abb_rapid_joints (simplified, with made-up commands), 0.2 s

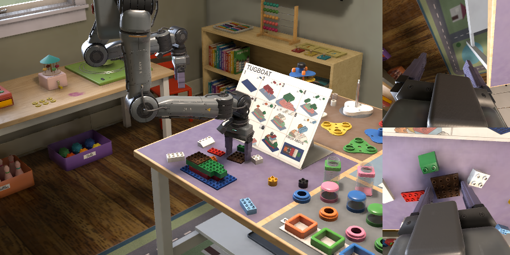R joints -7 2 -8 93 -20 -86 -14, 374 -178 20, 0 0 -100, 68 -73 0, 71. L joints -33 -2 9 131 19 -99 -27, 233 315 139, 0 0 -100, 0 -100 0, 94. Torso joints 624. Base. Camera -49 -1819 952, 14 89 -44, 99 -17 -3
T_ROB_R: MoveAbsJ [-7.0,2.5,-8.5,93.2,-19.8,-85.9,-14.4], v10, fine, tool0;
T_ROB_R: g_MoveTo 70.9;
T_ROB_L: MoveAbsJ [-32.7,-2.4,8.9,131.1,18.5,-98.9,-27.1], v10, fine, tool0;
T_ROB_L: g_MoveTo 94.0;
Set_torso [623.7];
Set_base [0.0,0.0,0.0];

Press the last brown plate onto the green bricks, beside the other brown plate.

T_ROB_R: MoveAbsJ [-7.1,2.5,-8.5,93.1,-19.8,-85.8,-14.5], v10, fine, tool0;
T_ROB_R: g_MoveTo 32.4;
Set_base [0.0,0.1,0.0];
